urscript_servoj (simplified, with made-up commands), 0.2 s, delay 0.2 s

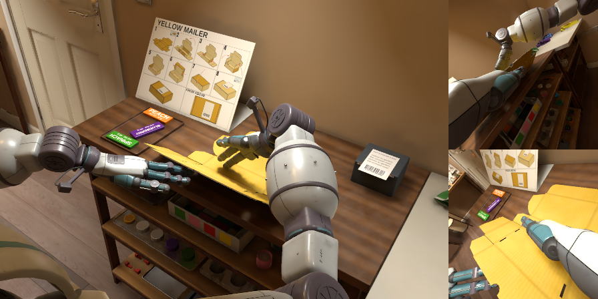R joints 82 26 -50 78 89 -85 37, 738 10 922, -70 45 -55, 71 44 -55, 34, tips 72 128 92, 37 175 123, 10 189 126. L joints 46 55 -37 131 43 -46 16, 589 117 877, 25 -22 -94, -69 64 -33, 33, tips 72 -128 91, 37 -174 124, 7 -188 128. Torso joints 445. Base. Camera 56 -507 1624, 66 47 -59, 59 -81 1
right: servoj([1.4284, 0.4458, -0.8664, 1.3597, 1.5607, -1.4897, 0.6395])
right: rq_move(183)
right: set_thumb([0.072, 0.128, 0.092])
right: set_index([0.037, 0.175, 0.123])
right: set_middle([0.010, 0.189, 0.126])
left: servoj([0.7942, 0.9680, -0.6463, 2.2840, 0.7471, -0.8050, 0.2776])
left: rq_move(185)
left: set_thumb([0.072, -0.128, 0.091])
left: set_index([0.037, -0.174, 0.124])
left: set_middle([0.007, -0.188, 0.128])
set_torso([0.445])
set_base([0.000, 0.000, 0.0000])

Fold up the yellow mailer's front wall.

right: servoj([1.4379, 0.4309, -0.8774, 1.3214, 1.5737, -1.5220, 0.6429])
right: rq_move(187)
right: set_index([0.037, 0.174, 0.123])
right: set_middle([-0.005, 0.189, 0.125])
left: servoj([0.9793, 0.9099, -0.6558, 2.1787, 0.8946, -0.8823, 0.2085])
left: rq_move(182)
left: set_thumb([0.073, -0.128, 0.092])
left: set_index([0.038, -0.177, 0.119])
left: set_middle([0.006, -0.191, 0.125])
set_base([0.000, 0.000, -0.0001])
